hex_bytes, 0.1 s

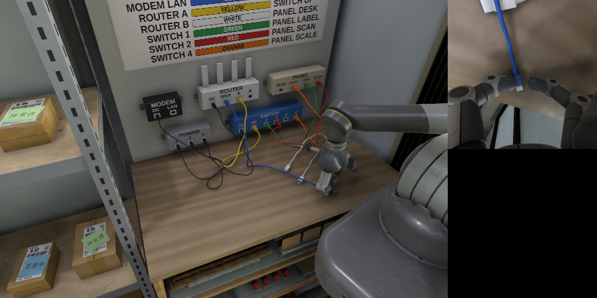R 346 693 702, 8 100 -1, 69 -5 72, 16, tips 0 -21 158, 30 124 157, 0 19 160, -30 122 159. Base. Camera 711, -2 59 81, 100 4 0

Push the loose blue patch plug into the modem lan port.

7FE7EC80D7F98057A7E878008197F68008008008007E97F08007F080F800800800
